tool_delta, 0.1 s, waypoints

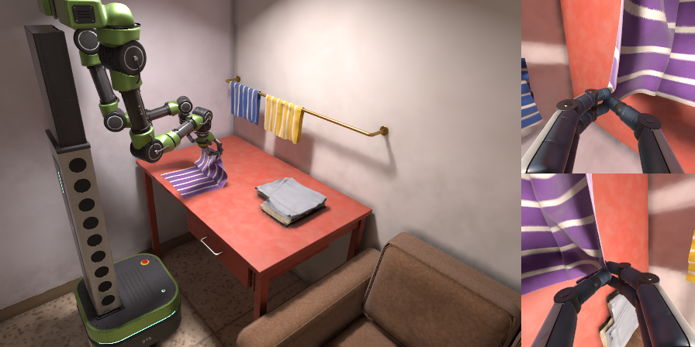R -189 787 1682, 49 77 41, 64 -64 42, 0, tips 0 -5 146, 12 4 147, -12 4 147. L -302 788 1842, 50 77 40, -64 64 -42, 0, tips 0 4 146, 12 -5 147, -12 -4 146. Base. Camera 1747, 2 47 88, 100 -4 0

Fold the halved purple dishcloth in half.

R500504502500500500500t500525484i500480489m500479489 L501497503t500475484i500520489m500519490 B500500500
